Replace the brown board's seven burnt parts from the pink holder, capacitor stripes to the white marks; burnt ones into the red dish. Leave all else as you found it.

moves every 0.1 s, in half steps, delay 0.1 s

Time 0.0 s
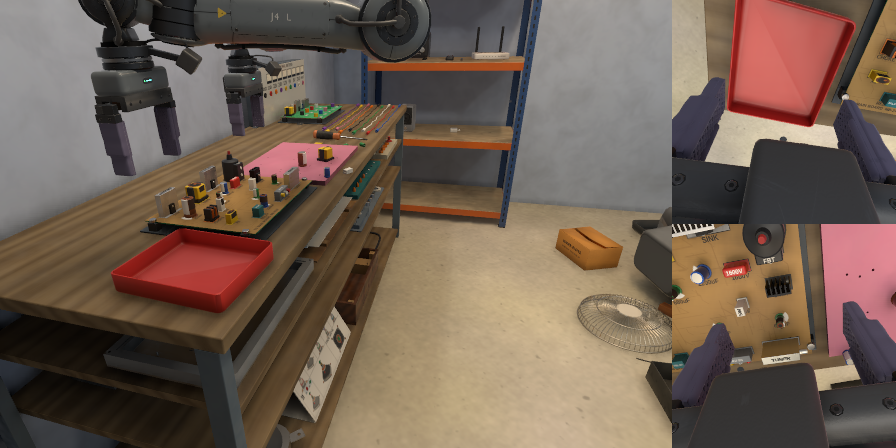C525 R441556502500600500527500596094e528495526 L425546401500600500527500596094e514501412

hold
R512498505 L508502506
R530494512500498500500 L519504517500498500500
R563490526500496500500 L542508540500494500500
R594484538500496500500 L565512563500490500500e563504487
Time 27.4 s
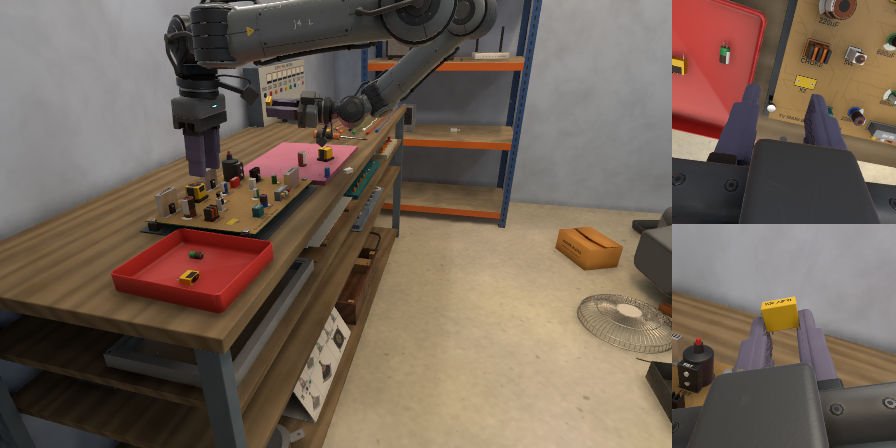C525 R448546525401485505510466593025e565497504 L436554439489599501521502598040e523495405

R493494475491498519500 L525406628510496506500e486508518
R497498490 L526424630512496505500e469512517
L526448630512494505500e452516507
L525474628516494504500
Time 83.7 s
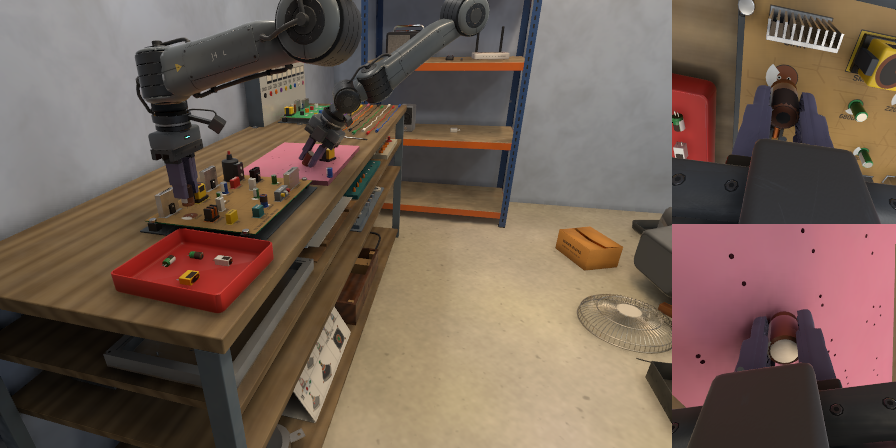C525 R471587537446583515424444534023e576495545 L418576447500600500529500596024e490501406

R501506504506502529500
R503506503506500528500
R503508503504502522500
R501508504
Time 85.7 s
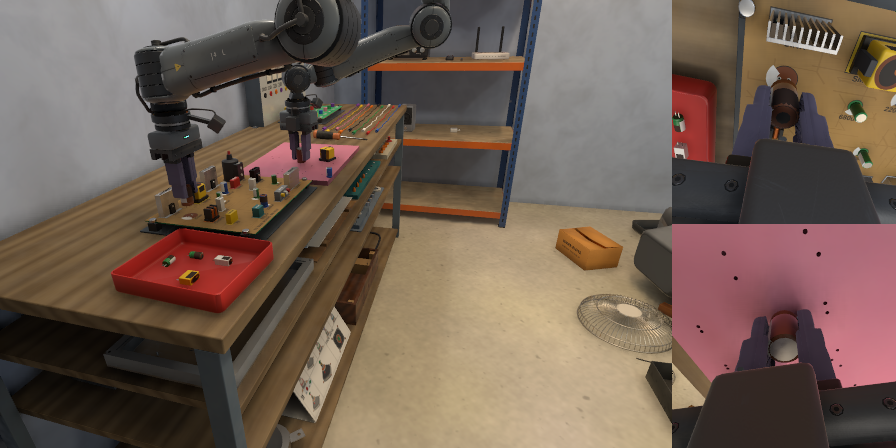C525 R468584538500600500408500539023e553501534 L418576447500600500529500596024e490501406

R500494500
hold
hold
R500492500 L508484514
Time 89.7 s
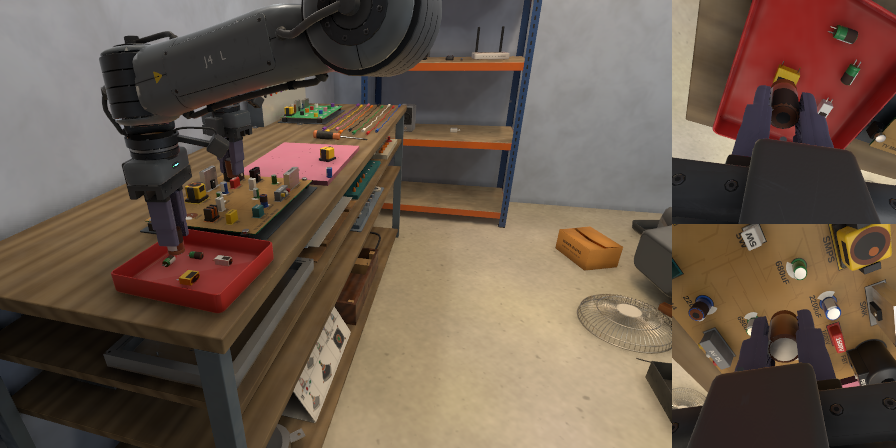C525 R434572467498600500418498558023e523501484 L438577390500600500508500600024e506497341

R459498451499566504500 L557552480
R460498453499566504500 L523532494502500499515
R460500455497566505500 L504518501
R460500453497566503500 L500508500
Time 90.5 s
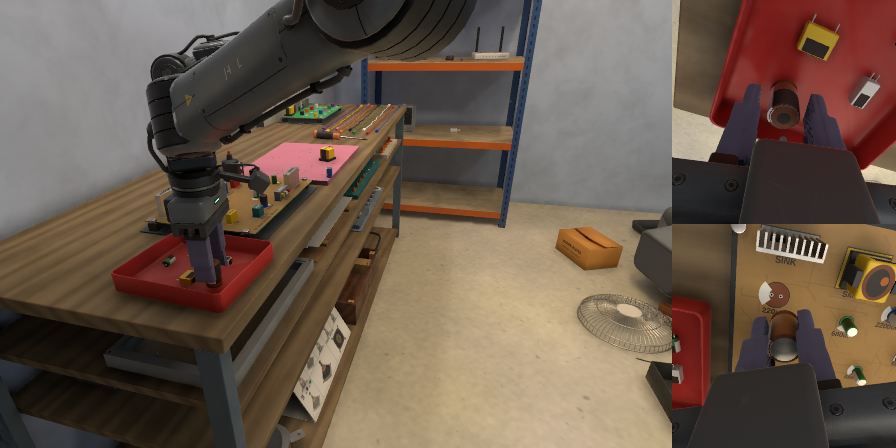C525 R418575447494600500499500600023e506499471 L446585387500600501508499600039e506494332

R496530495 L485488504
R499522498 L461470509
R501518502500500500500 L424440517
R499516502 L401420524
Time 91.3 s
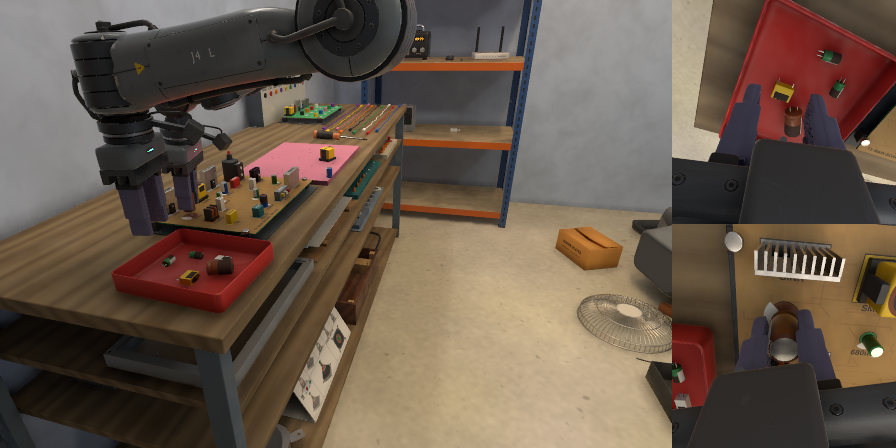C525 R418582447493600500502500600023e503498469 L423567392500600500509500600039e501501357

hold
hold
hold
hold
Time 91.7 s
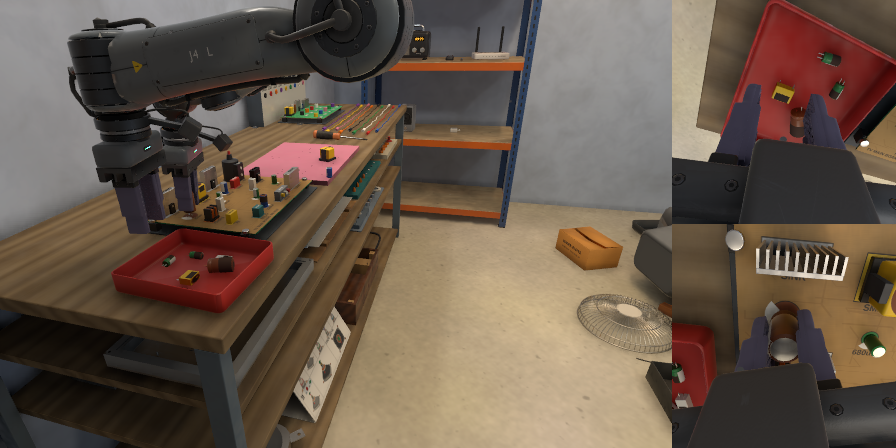C525 R418582447493600500502500600023e503498469 L423567392500600500509500600039e501501357

hold
hold
hold
R500502500500502500500
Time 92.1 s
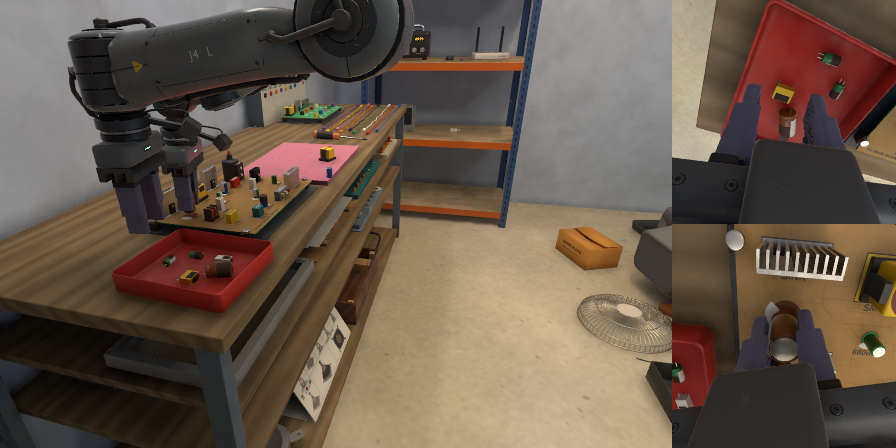C525 R418582447493600500502500600023e503498469 L423567392500600500509500600039e501501356

R498504501
R498508501
R498510501e498500507
R501510502
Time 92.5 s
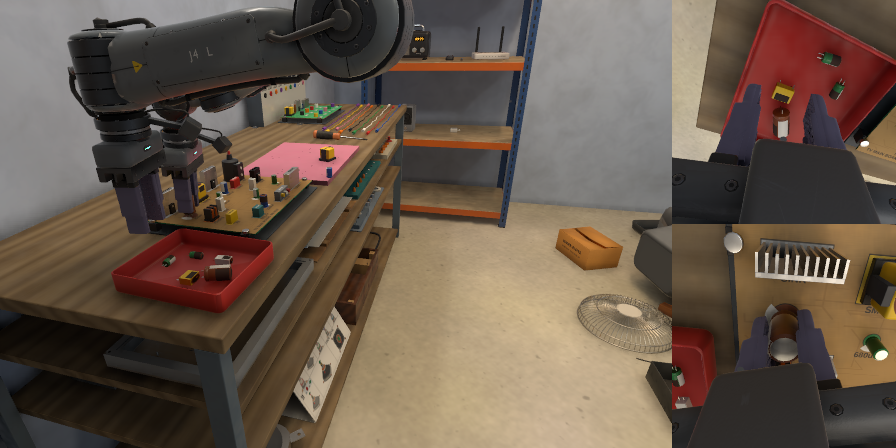C525 R417584447493600501503500600023e503498469 L423567392500600500509500600039e501501356

R500508500
R502508499
hold
hold
R502510499
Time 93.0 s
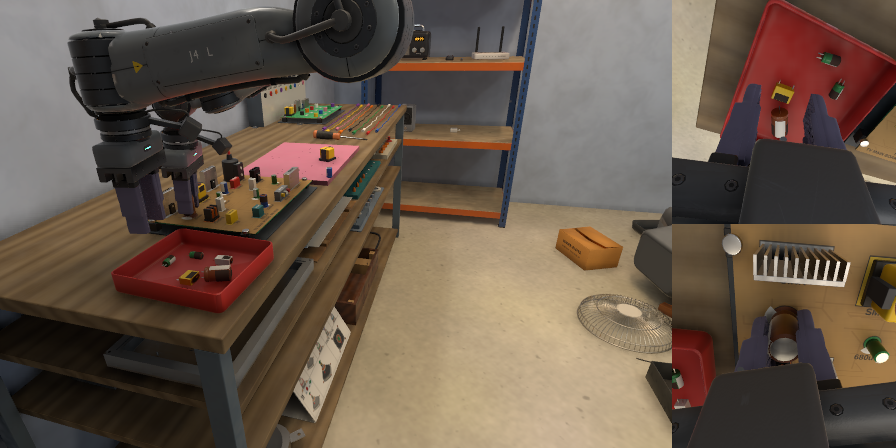C525 R417584447493600501503500600023e502498469 L423567392500600500509500600039e501501356

R502512499
hold
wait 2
R502508499
R502510499
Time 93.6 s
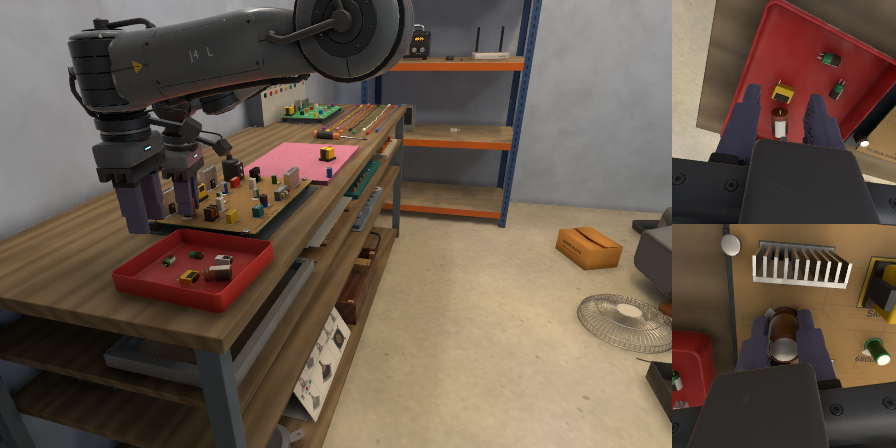C525 R417585447493600501503500600023e502498469 L423567392500600500509500600039e501501357

R502510499
R502510499
R502512499
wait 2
R502506499
R502502499500500500514
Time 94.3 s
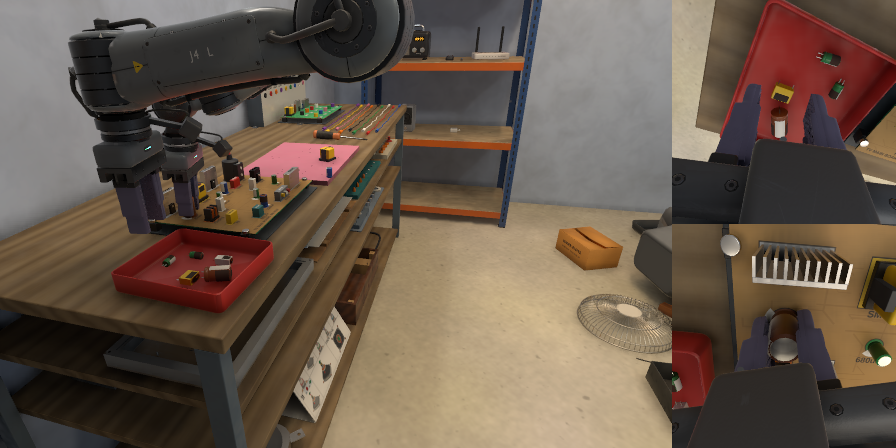C525 R417585447493600501503500600023e502498469 L423567392500600500509500600039e501501356

hold
hold
hold
R500498500
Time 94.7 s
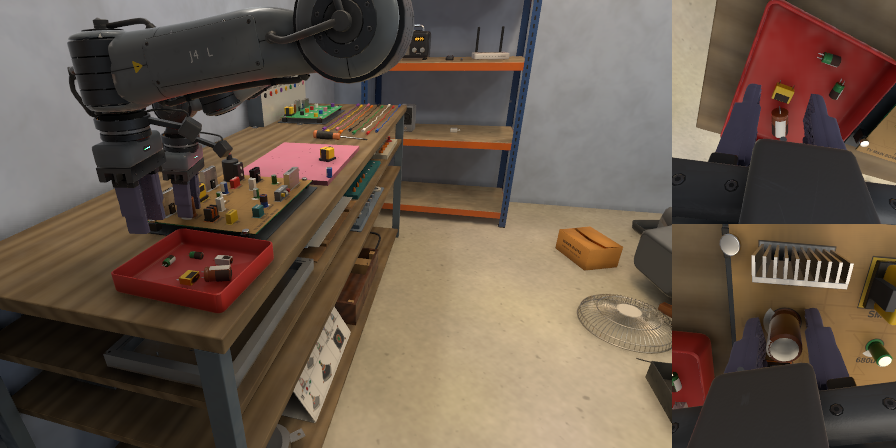C525 R418585447493600501503500600037e502498469 L423567392500600500509500600039e501501357

R500490500
R500480500
R500460500
R500446500
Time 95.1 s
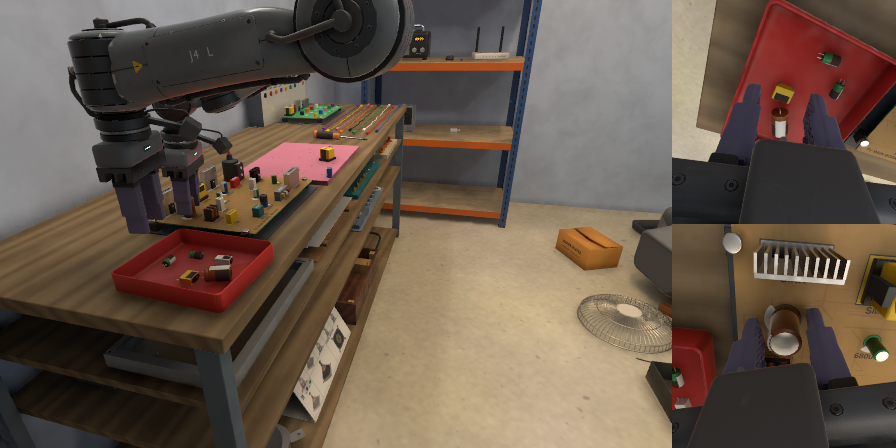C525 R418582447493600500503500600037e504499470 L423567392500600500509500600039e501501357

R501454502
R500472500
hold
R500498500
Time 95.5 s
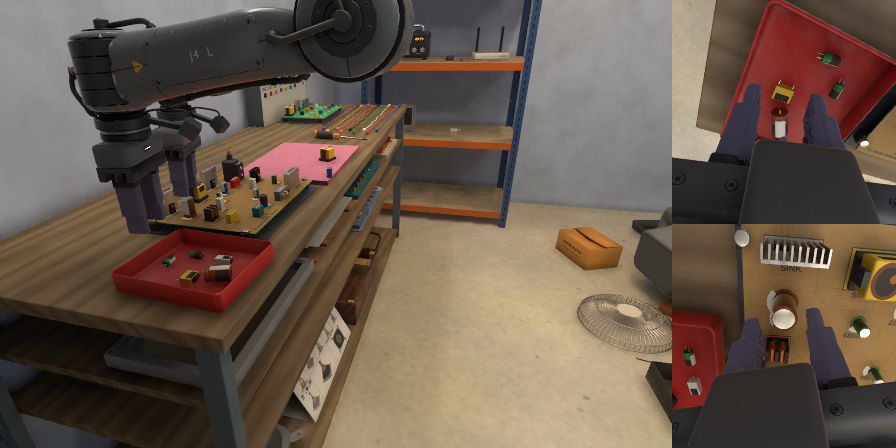C525 R418573447493600500503500600037e505499472 L423567392500600500509500600039e501501357

hold
hold
hold
hold
B500495500
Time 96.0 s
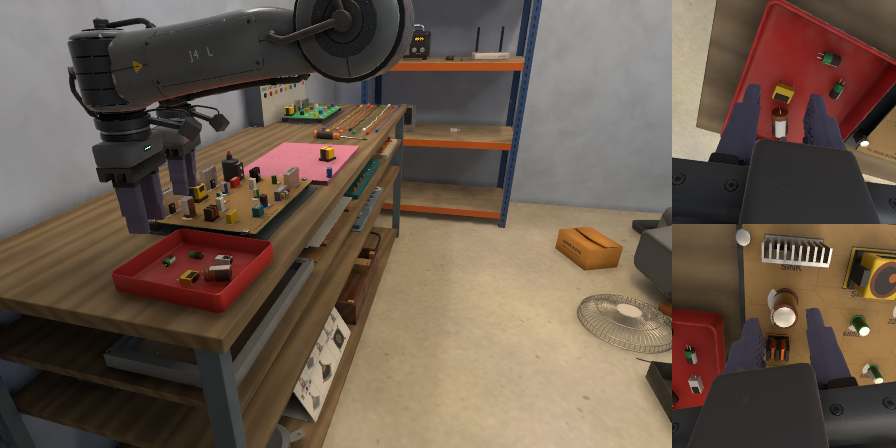C525 R418573447493600501503500600037e505499472 L423567392500600500509500600039e501501357

B500483499
B501469499
B501462498
B501466498
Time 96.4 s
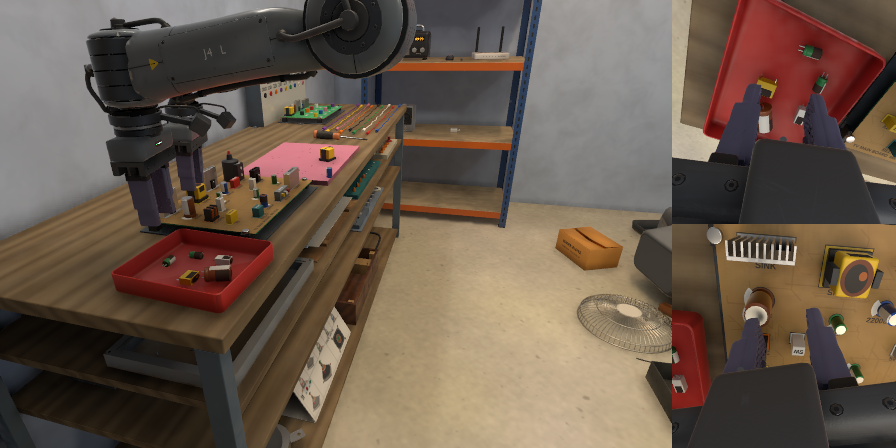C525 R421573459493600501503499600037e508499483 L426567404500600500509500600039e503501368

B500479499
hold
hold
hold
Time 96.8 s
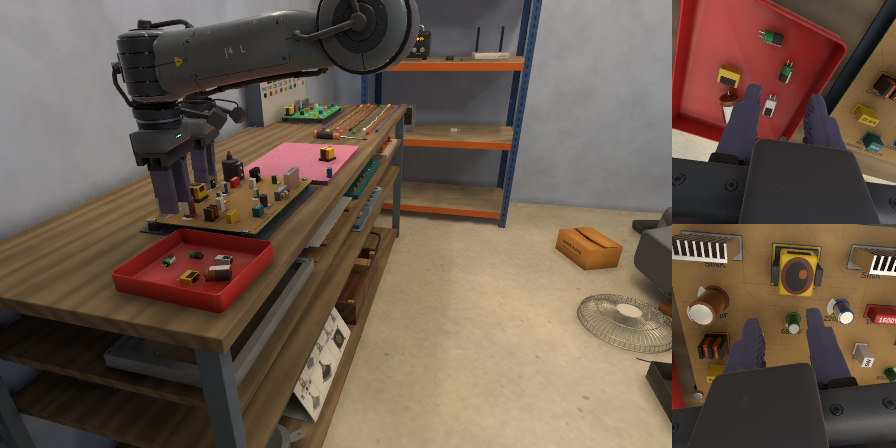C525 R422573464493600500503500600037e510499488 L428567409500600500509500600039e505501373

hold
hold
hold
hold
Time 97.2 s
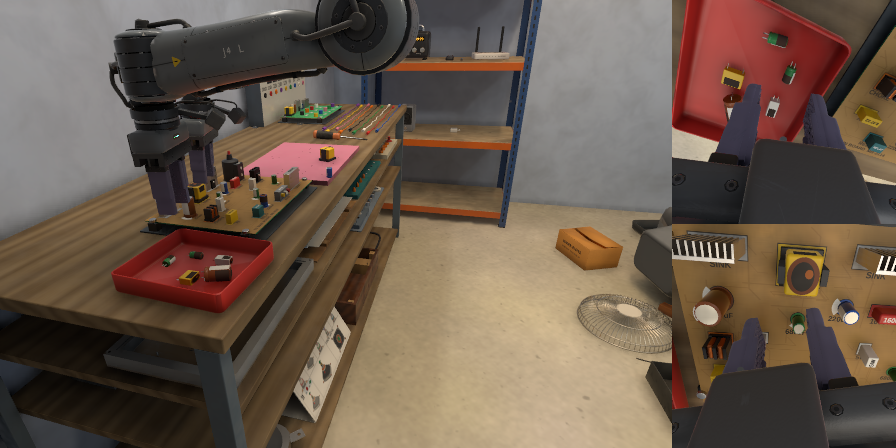C525 R422573463493600501503500600037e510499488 L428567409500600500509500600039e505501373

R513500511498512501491
R526500518496522499500
R520502513498516499500e522506513
Re506504523
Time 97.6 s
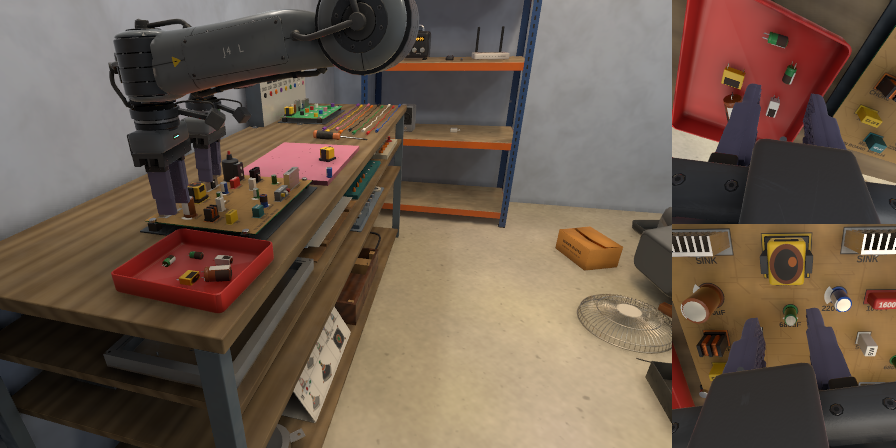C525 R426573466494600499514501599028e514500489 L428567409500600500509500600039e505501373

Re499502525
Re498500523
R502500499e496498522
Re493498521
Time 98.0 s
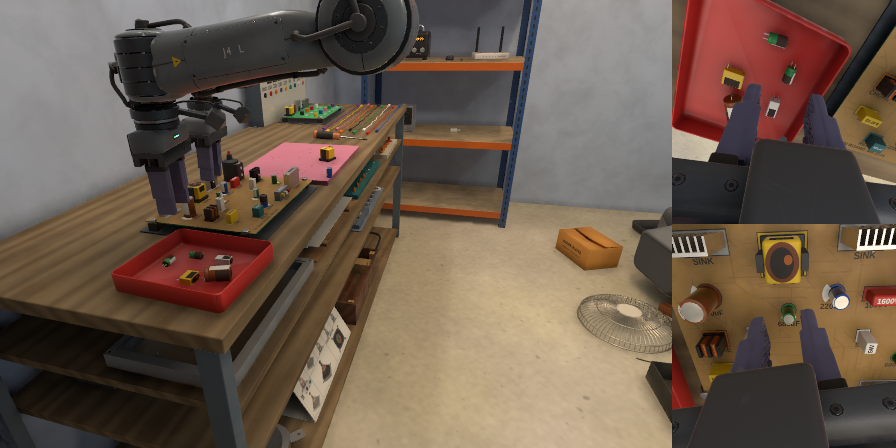C525 R426573466494600500514501599028e513500495 L428567409500600500509500600039e505501373

Re491498519
Re487498520
R508500506498508501500e499500519 L501500502500500500489
R539500529490536501500e552508508 L505500509500504500500
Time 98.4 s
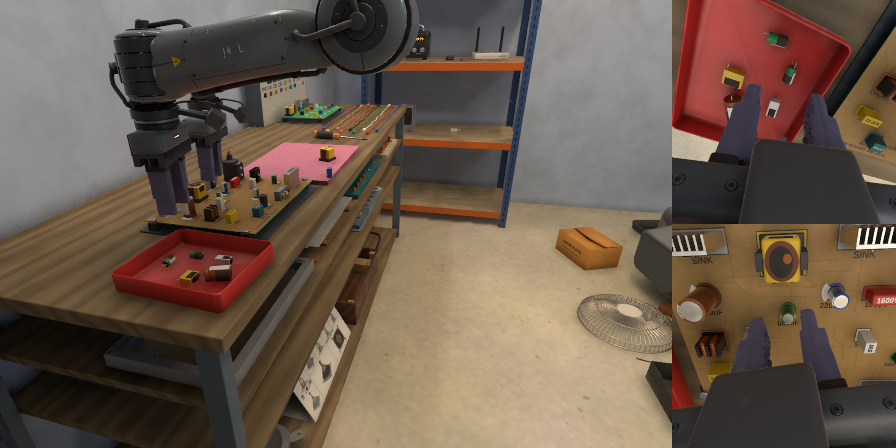C525 R426573467493600500517502599028e511500500 L427567409500600500509500600039e505501373

R574502550483564499500 L515500523500510500500
R591502560482576495500 L532502547500520500500
R588500563484578494500 L539500566500528500500
R584500564488578493500 L540498578500534500500
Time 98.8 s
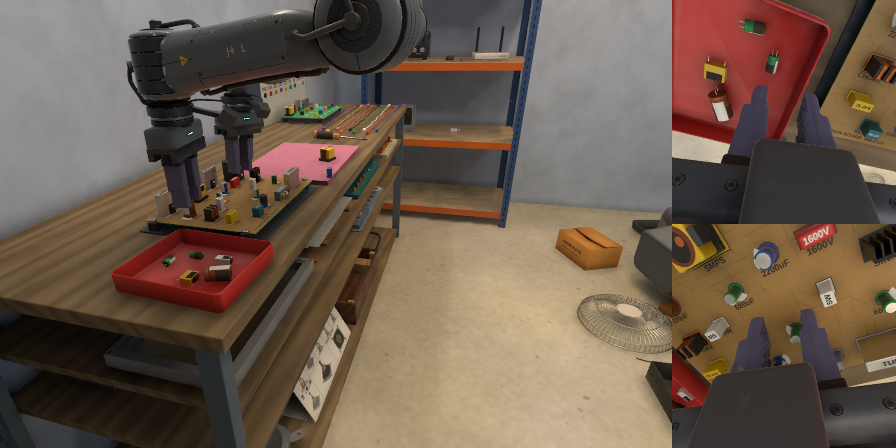C525 R444573479493599490565512575028e535501494 L433567419500600500523500597028e504501371

R587502565491578490500 L543500581500534500500
R587502565495578489500 L545502581500534500500
R586500563499576488500 L545502581500536500500
R587500565505576488500 L546508583502536499500
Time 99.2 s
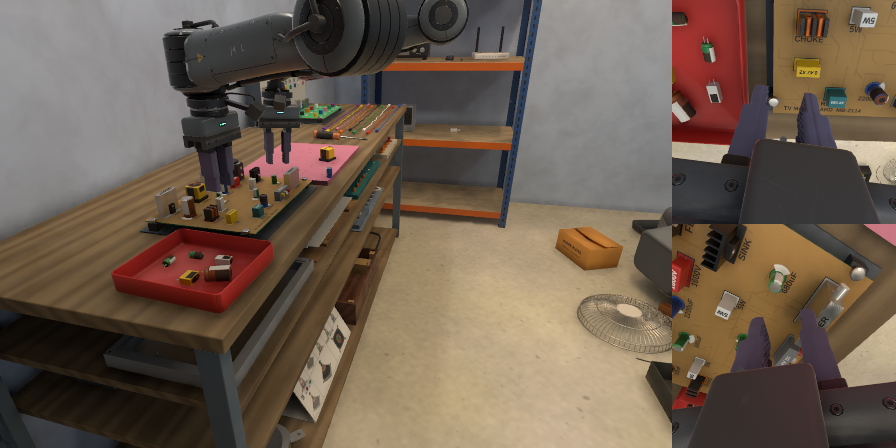C525 R463573494495599489597508524028e552497484 L443567437499600500549501587028e498501372

R587504567509578487500 L546520583501534498500
R588514569509578489500 L545536581499532498500
R580524563510572491500e539482489 L539544572500530500500
R558530544507552494500e522490496 L525536545502520499500
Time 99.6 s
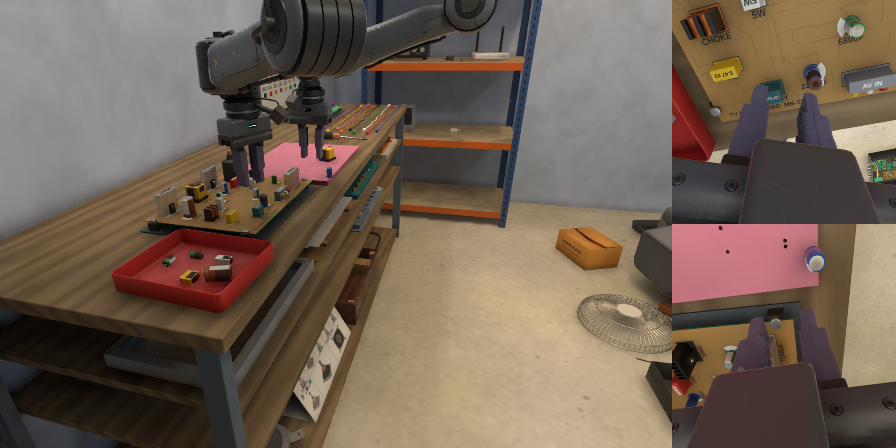C525 R482576509499600498594500465028e563492481 L452575455500600499569501572028e486501377

R537528527505532496500e509494495 L513522523502512499500
R515514510502516499500e501498496 L507508509
R502504501500504500500 L501502502
hold
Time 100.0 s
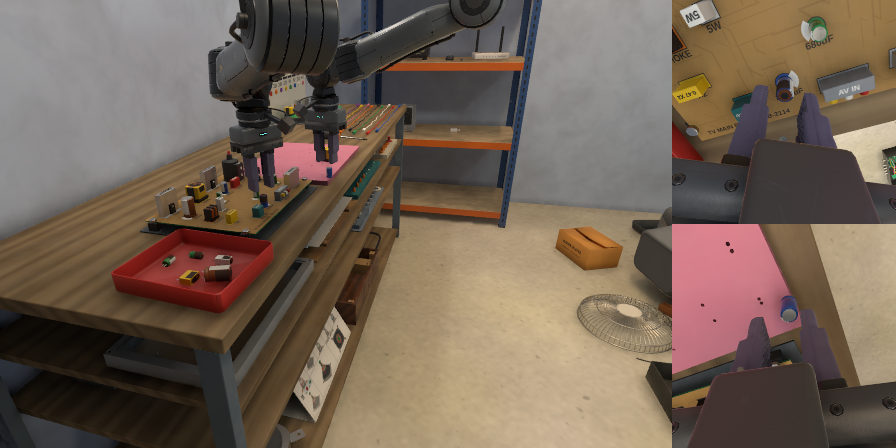C525 R487580513500600499587500451028e564491480 L454577458500600500573500568028e483501379

hold
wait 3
R498500499
hold
hold
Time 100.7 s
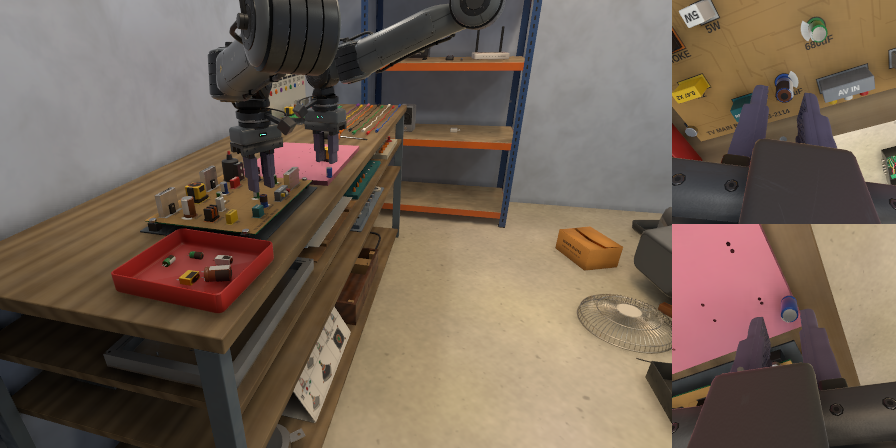C525 R487580512500600499588500452028e564492480 L454577458500600500573500569028e483501378

hold
R506506498 L502506499
R510516497 L502514499
R508532498 L502528499
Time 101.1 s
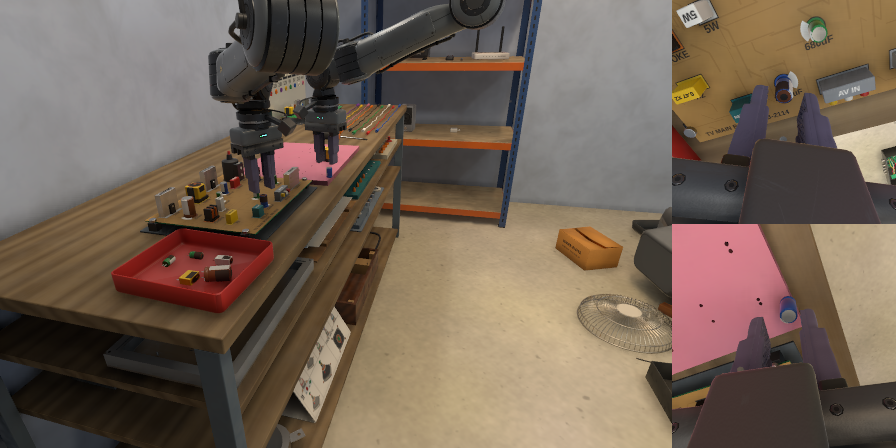C525 R488581512500600499587500452028e564491480 L454579458500600500573500569028e482501378

R502544499 L501538502e472496504
R500538500 L498530501
R500524500 L498518501
R502512499 L502510499
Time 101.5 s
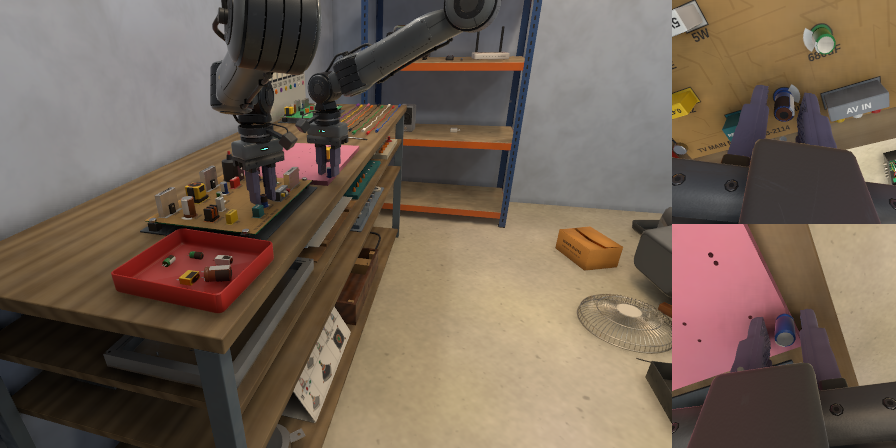C525 R488589512500600499588500452028e561493479 L454586458500600500573500569028e478500379

hold
hold
R498500501500500500472 L500500500500500500472
hold
hold
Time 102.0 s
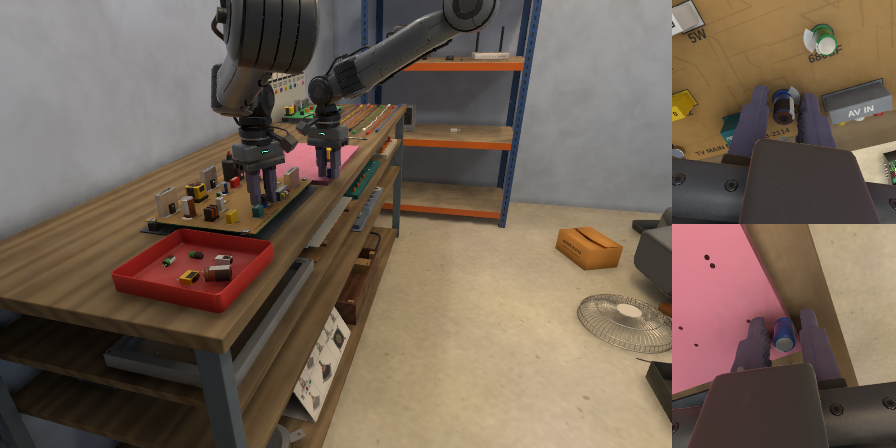C525 R488590512500600499588500452028e561493480 L454586458500600500573500569028e478500379

hold
hold
hold
hold
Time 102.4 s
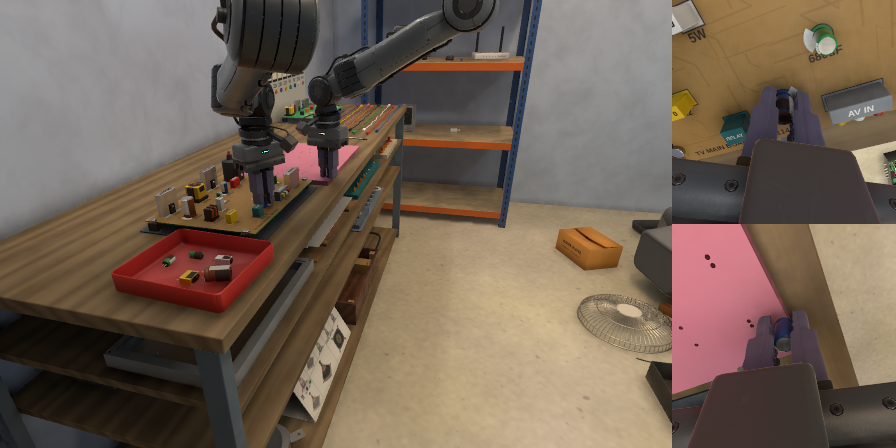C525 R488590512500600499587500452015e561493480 L454586458500600500573500569015e478500379

hold
R500500500499500498500 L500498500
R502500499497500488500 L500496500
R502500499494498479500 L500494500
R502500499491498474500 L499486502
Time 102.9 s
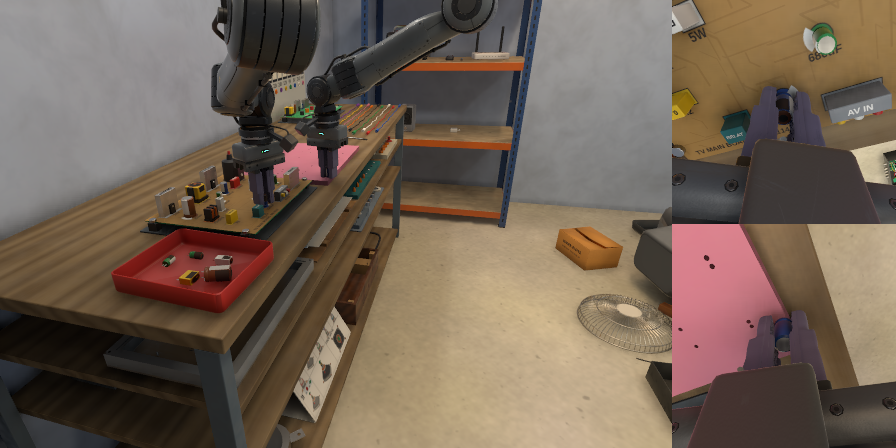C525 R488590512505600499587495451014e559494483 L455585458500600500573500569015e478500379

R502500499491500474500 L500480500
R502500499494500477500 L500478500
R502502499495500481500 L500478500
R502502499493500481500 L500484500
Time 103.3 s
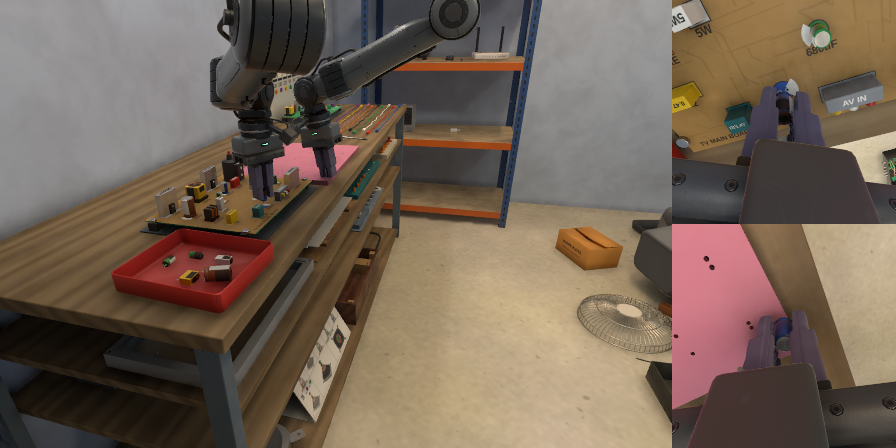C525 R488589512519598495586481452015e554497488 L454581458500600500573500569015e481501378

R502502499493500481500 L500492500
R502502499495500483500
R502502499495500483500
R501502498495500483500
